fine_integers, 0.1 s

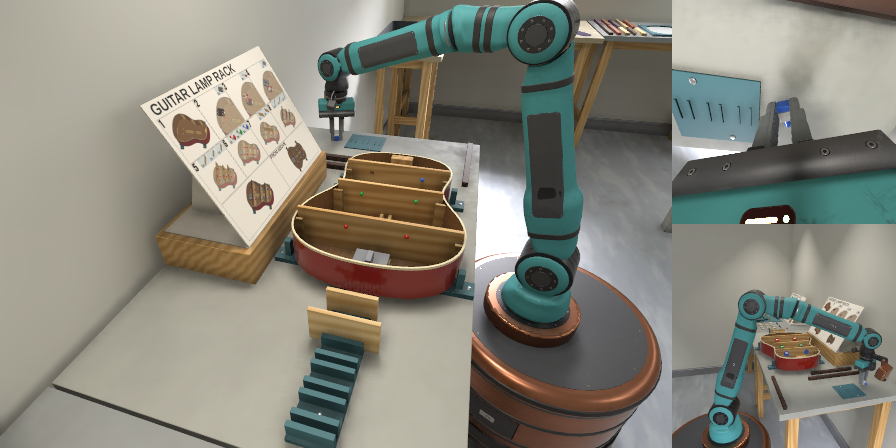R 631 -409 15, 1 0 -100, 100 6 1, 15. Camera 635 788 549, 0 -80 -60, -100 1 -2
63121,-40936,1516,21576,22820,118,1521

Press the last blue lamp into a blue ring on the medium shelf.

62263,-38474,4364,18867,25135,124,821
